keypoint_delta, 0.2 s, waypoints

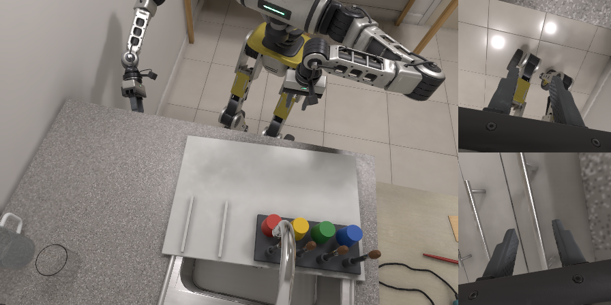R -310 932 634, 17 45 -88, -9 -88 -47, 43. L 231 745 557, 0 100 0, -98 0 20, 39. Base. Camera 1011, 3 89 46, 100 -3 0

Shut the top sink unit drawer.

R503478521502523518497506497 L500500500 B500500500
